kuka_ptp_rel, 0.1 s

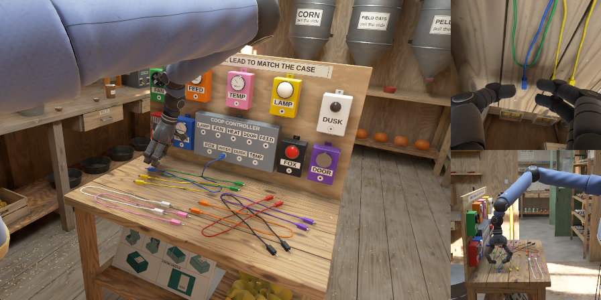R joints 103 15 -120 93 -48 19 -28, 771 91 48, -10 27 -96, -94 -33 0, 34, tips 0 -29 158, 15 27 160, -15 28 160. Torso joints 720. Base. Camera -7 -684 542, 80 48 -37, 54 -84 8

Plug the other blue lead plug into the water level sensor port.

PTP_REL {A1 -0.36, A2 -0.30, A3 -0.29, A4 -0.39, A5 0.20, A6 0.00, A7 -1.01}
GRIP(34.1)
